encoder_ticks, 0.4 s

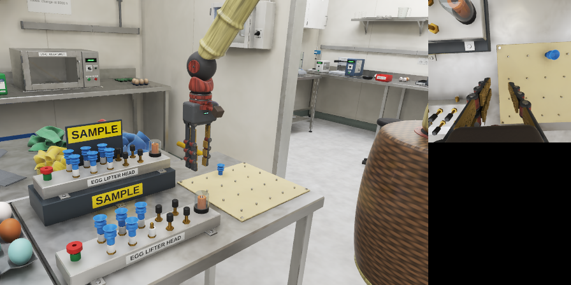R joints -24 36 34 77 1 34 19, 596 259 962, -1 0 -100, 7 -100 -1, 39. Torso joints 411. Base. Camera -159 793 1319, 75 -59 -31, -60 -80 5
1772,2453,2430,2927,2059,2432,2269,39,411,0,0,2048

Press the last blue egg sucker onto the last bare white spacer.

1877,2478,2422,2900,2049,2440,2172,39,411,0,0,2048
